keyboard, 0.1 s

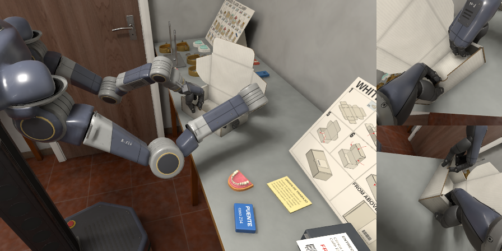R 150 574 714, 27 94 20, -60 0 80, 4, tips 14 41 122, 21 59 124, 4 60 124, -12 62 121, -28 62 109. L 11 546 786, 4 100 3, -83 5 -56, 0, tips 13 -40 124, 21 -52 124, 6 -51 124, -11 -43 56, -22 -42 51. Base. Camera 598, -2 62 78, 100 3 0

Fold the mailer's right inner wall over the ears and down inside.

R> s3 e1 x4 L> d2 w1 middle 0 1 0
